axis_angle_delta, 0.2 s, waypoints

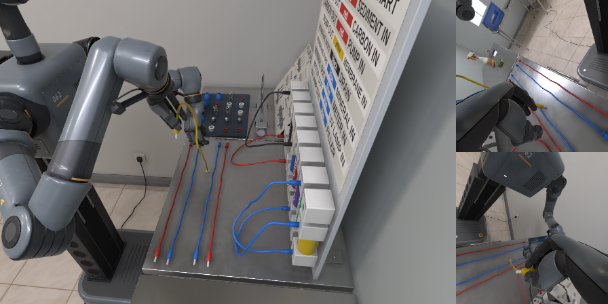R 458 -119 381, 36 8 -93, -55 83 -14, 4, tips 15 36 123, 24 56 125, 6 58 126, -13 47 120. L 458 134 134, 34 14 -93, 15 97 20, 29, tips 17 -24 123, 26 -69 125, 6 -69 124, -15 -70 121. Base. Camera 664 -667 791, -10 74 -67, 99 11 -3

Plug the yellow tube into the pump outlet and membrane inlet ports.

right position: 0.0 -0.1 0.1; rotation: -0.92 0.38 -0.01 0.5; gripper: 0.0; thumb: 0.4 2.0 -0.7; index: -0.1 -1.2 -0.5; middle: 0.0 -0.9 -0.4; ring: 0.0 0.0 0.0
left position: -3.9 -5.2 -2.5; rotation: 0.19 -0.02 -0.98 38.9; gripper: 2.9; thumb: 0.0 0.0 0.0; index: 0.0 0.0 0.0; ring: 0.0 0.0 0.0
base: 0.0 0.0 0.0
